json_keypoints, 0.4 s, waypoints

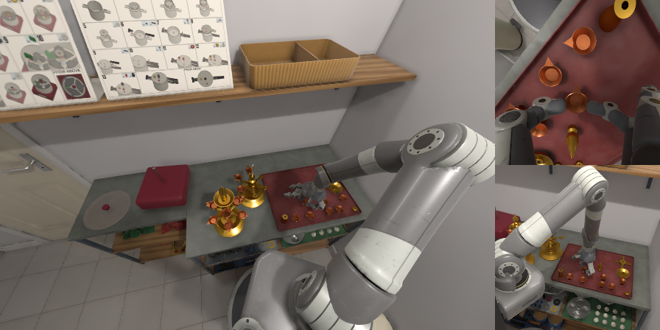R 521 -3 57, 2 5 -100, 33 94 5, 32, tips 0 -30 158, 30 115 165, 0 25 159, -30 116 164. Base. Head 18 50. Camera 14 179 907, 61 19 -77, 30 -95 0
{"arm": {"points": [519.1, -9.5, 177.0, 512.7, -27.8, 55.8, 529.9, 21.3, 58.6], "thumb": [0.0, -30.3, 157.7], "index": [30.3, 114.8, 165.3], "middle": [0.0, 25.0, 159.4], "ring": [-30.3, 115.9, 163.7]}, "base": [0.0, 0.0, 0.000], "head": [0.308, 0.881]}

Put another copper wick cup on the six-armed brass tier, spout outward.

{"arm": {"points": [530.8, 45.9, 269.8, 519.7, 39.2, 149.1, 551.5, 57.6, 150.8], "thumb": [0.0, -23.6, 155.4], "index": [30.3, 111.6, 167.5], "middle": [0.0, 16.5, 156.3], "ring": [-30.3, 105.4, 170.3]}, "base": [-0.2, 0.0, 0.000]}
